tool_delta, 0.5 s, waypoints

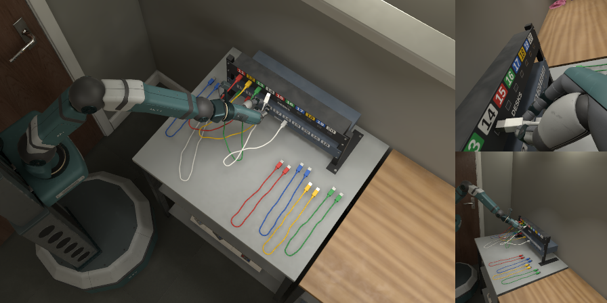R 99 1472 786, 52 49 70, 74 15 -65, 0, tips 16 38 123, 16 60 125, 7 45 63. Base. Camera 2480, -1 92 38, 100 1 0

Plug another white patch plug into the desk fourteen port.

R501499501500500500500t501513496i502487495m500500501 B500500500
